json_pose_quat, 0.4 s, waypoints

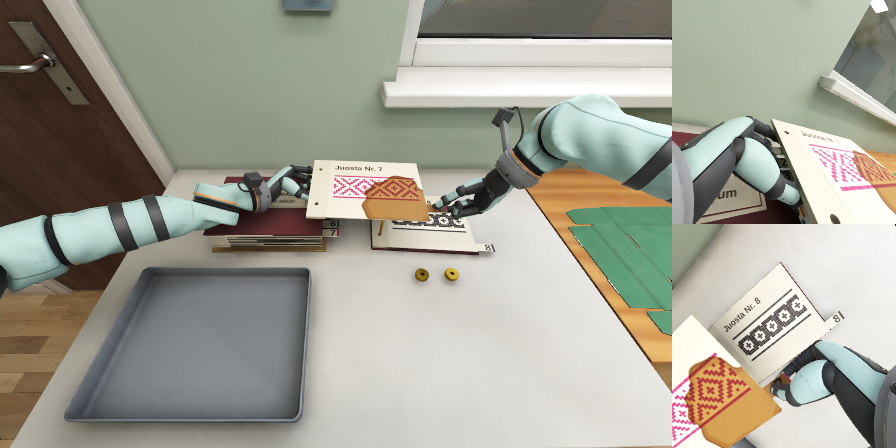R 570 -206 116, 4 90 -43, 0 -43 -90, 0, tips 13 35 104, 14 46 105, 5 38 54. L 654 14 95, -3 -95 -32, -100 3 0, 48, tips 12 2 104, 13 -81 105, 5 -37 62. Base. Head -2 31. Camera 247 -4 456, 65 -3 -76, -3 -100 1
{"right": {"position": [0.570, -0.206, 0.116], "rotation": [0.535, -0.845, 0.012, -0.014], "gripper": 0.000, "thumb": [0.013, 0.035, 0.104], "index": [0.014, 0.046, 0.105], "middle": [0.005, 0.038, 0.054]}, "left": {"position": [0.654, 0.014, 0.095], "rotation": [0.418, 0.565, -0.584, 0.407], "gripper": 0.048, "thumb": [0.012, 0.002, 0.104], "index": [0.013, -0.081, 0.105], "middle": [0.005, -0.037, 0.062]}, "base": [0.000, 0.000, 0.000], "head": [-0.030, 0.549]}

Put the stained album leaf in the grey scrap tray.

{"right": {"position": [0.569, -0.111, 0.117], "rotation": [0.535, -0.845, 0.003, -0.008], "thumb": [0.014, 0.040, 0.102], "index": [0.015, 0.041, 0.104]}, "left": {"position": [0.648, 0.112, 0.094], "rotation": [0.412, 0.573, -0.576, 0.413], "thumb": [0.013, 0.002, 0.104], "index": [0.013, -0.080, 0.106]}}
